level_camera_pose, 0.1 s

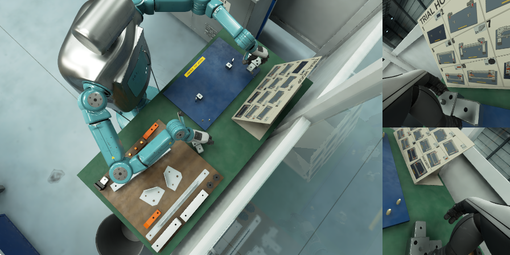R 47 1095 196, 0 100 0, 98 0 -19, 71, tips 15 4 124, 21 89 126, 4 90 125. L 346 1085 610, 0 100 0, -99 0 -12, 49, tips 15 -15 125, 21 -78 125, 4 -80 125. Base. Camera 1201, 0 97 23, 100 0 0
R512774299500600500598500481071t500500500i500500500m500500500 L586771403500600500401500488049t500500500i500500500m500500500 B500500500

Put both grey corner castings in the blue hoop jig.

R509780300500600500596500470071 L586771403500600500401500488034t502471494i499518496m500512497
